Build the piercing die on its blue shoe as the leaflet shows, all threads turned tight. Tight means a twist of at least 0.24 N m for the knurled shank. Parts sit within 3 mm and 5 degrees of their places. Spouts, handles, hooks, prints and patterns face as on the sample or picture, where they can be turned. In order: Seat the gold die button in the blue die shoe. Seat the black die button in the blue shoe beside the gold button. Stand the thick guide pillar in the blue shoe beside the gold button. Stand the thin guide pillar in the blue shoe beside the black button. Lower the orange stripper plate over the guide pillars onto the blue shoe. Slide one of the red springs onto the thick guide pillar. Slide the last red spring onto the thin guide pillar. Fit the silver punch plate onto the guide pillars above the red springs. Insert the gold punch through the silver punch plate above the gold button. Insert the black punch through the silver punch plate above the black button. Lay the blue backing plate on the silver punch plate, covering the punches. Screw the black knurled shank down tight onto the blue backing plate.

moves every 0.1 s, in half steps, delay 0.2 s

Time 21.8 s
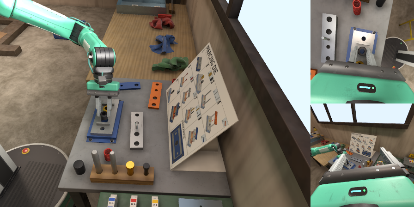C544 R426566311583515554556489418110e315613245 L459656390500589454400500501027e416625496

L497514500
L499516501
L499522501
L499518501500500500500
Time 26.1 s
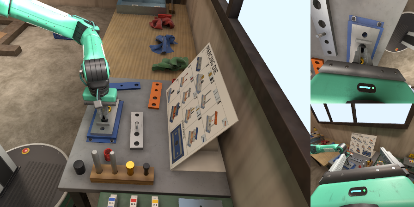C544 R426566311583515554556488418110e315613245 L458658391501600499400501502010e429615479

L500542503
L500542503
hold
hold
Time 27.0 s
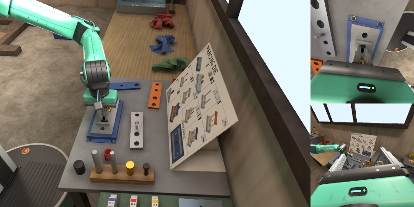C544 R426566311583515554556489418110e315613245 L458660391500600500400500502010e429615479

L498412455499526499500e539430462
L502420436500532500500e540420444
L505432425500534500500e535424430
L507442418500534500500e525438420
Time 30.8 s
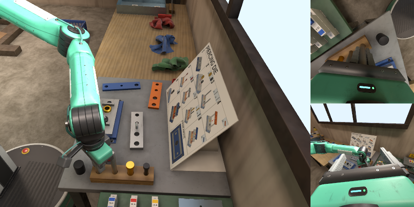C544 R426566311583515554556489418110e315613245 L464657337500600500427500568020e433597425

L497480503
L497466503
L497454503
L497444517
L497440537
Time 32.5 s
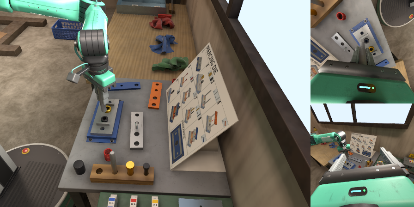C544 R426566311583515554556489418110e315613245 L461632386501600500427501568019e438590479

L495542589e464526575
L495554569
L497554545
L497540523
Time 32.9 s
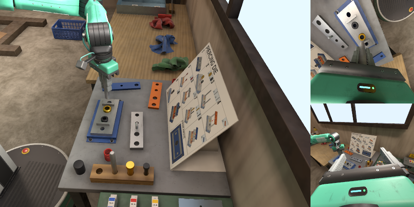C544 R426566311583515554556489418110e315613245 L460638410500600500427500568019e431593498

L498520507
L499506501
hold
hold
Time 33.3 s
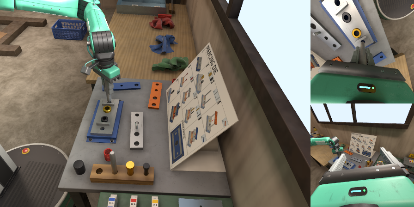C544 R426566311583515554556489418110e315613245 L460647416500600500427500568019e427597503

L497496503
hold
hold
L499496501
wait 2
L496502501
L494510503
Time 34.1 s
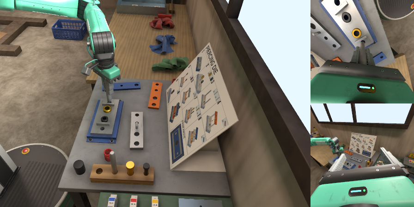C544 R426566311583515554556489418110e315613245 L460648416500600500427500568019e427597504

L494512503
L497510503
L499510501
L499512501
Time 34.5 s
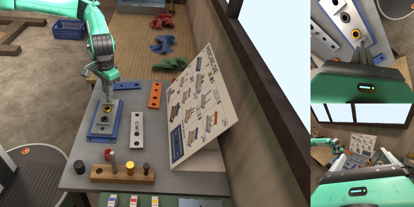C544 R426566311583515554556489418110e315613245 L459650416500600500427500568019e426598504

L499514501
L499520501
L499526501
L499530501
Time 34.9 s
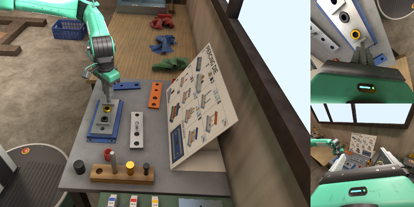C544 R426566311583515554556488418110e315613245 L459651416500600500427500568019e426599503

L499530501
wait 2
L499532501
L499536501
L499542501
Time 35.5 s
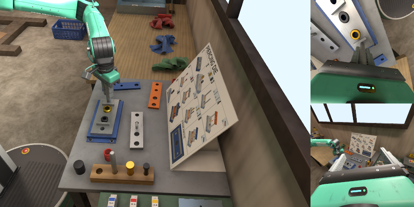C544 R426566311583515554556488418110e315613245 L459652416500600500427500568019e426599503

L499546501
L499548501
L499546501
L499546501
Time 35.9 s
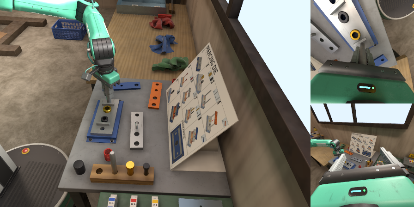C544 R426566311583515554556488418110e315613245 L459654416500600500427500568019e426600503

L499548501
L499548501
L499546501
L499542501500500500500
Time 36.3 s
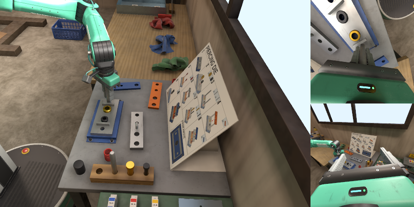C544 R425566311583515554556488418110e315613245 L459656416500600500427500568019e426601503

hold
hold
L499526501
L499512501
L499504501
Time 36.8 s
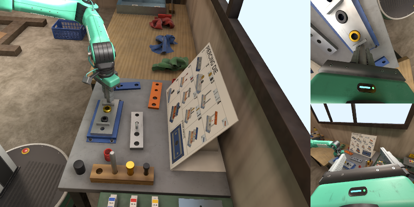C544 R425566311583515554556488418110e315613245 L459657416500600500427500568019e426602503

L499498501
hold
L499498501500500500515
hold
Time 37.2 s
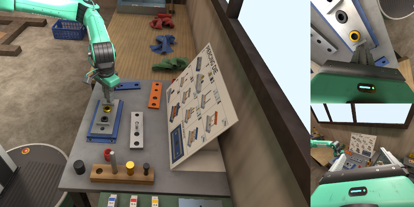C544 R426566311583515554556489418110e315613245 L459657416500600500427500568019e425601503

L499500501
hold
L499498501
L497486500
L496470501
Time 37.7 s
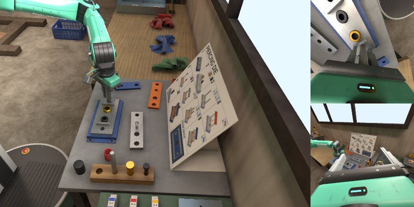C544 R426566311583515554556489418110e315613245 L459657416500600500427500568034e426601503

L497448503
L499430501
L499420501
L497420500
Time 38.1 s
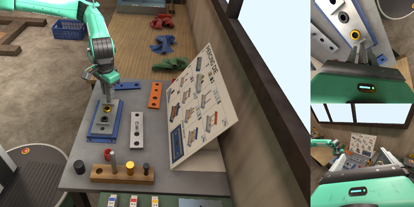C544 R426566311583515554556489418110e315613245 L459653416500600500427500568034e426599504

L499426496
L502436484500502500503
L508446456
L514454425e539456431
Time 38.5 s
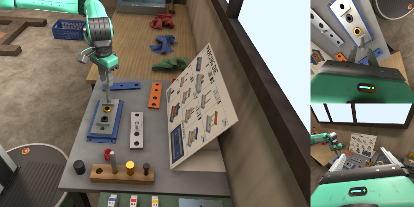C544 R426566311583515554556489418110e315613245 L459634416500600500427500568034e429591503

L517464405e542450414
L520472397
L520482394
L518486396
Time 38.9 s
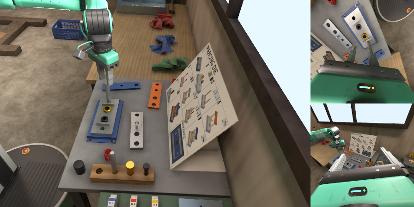C544 R426566311583515554556489418110e315613245 L462624401500600500428500569037e436582490

L518490396
L520494394
L520500394
L523504394
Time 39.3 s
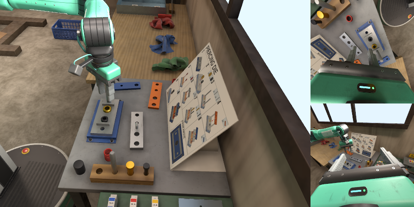C544 R426566311583515554556489418110e315613245 L467621380500600501427499569037e442579466

L521510396
L521518398
L518530410
L515540427
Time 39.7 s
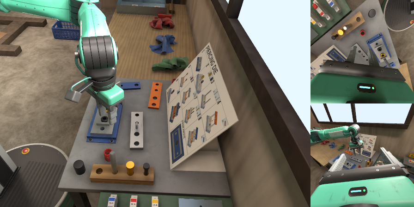C544 R426566311583515554556489418110e315613245 L472622354500600501428499569037e441576441

L509540458
L503532483
L501518499
hold
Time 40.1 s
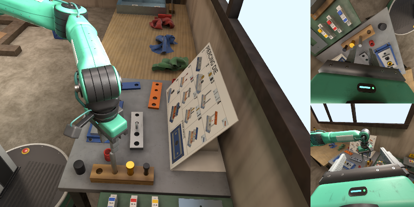C544 R426566310583515554556489418110e315613245 L475630337500600501428499569037e435577422

L499498504497498500500
hold
L497498503500500500500
hold
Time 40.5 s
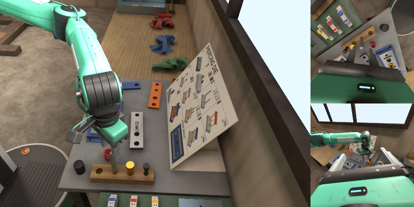C544 R426566311583515554556489418110e315613245 L476632337500600500427500569037e435579421

hold
hold
hold
L501508504
L503524503
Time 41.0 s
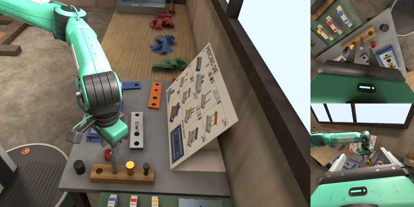C544 R426566311583515554556489418110e315613245 L476632337500600500427500569037e435579421

L503544503
L503562503
L500570503
L497570503
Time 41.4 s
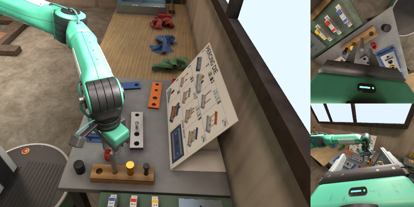C544 R426566311583515554556489418110e315613245 L476636337500600500427500569037e435581421

L499558501
L499542501
L499526504
L499516504
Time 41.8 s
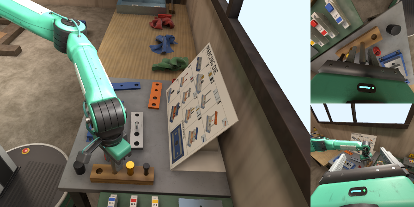C544 R426566311583515554556489418110e315613245 L477652337500600500427500569037e433589419

hold
L497500503
L497498503500500500463
hold
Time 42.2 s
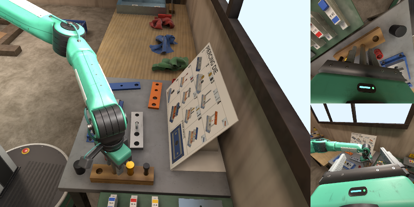C544 R426566311583515554556489418110e315613245 L477657337500600500427500569037e432591418

hold
hold
hold
L497486503
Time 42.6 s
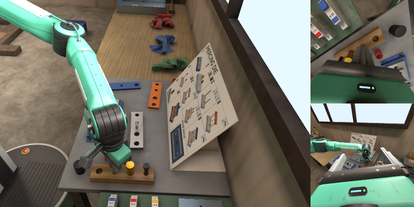C544 R426566311583515554556489418110e315613245 L477657337500600500427500569016e432591418

L497472503
L497458503
L496446507
L488438522e514484531
L481436541
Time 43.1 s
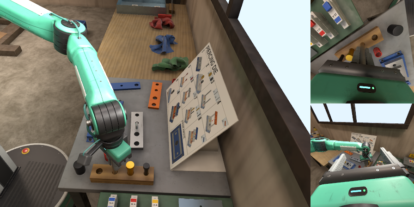C544 R426566311583515554556489418110e315613245 L477652337500600500427500569016e433588419

L472448569
L464460589500500500500
L459474598
L458484600
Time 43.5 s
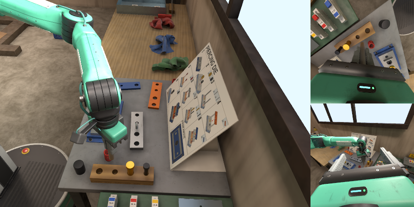C544 R426566311583515554556489418110e315613245 L473640345501600500427501569016e438585432

L456500601
L459514598
L466534583501500501500
L474546562
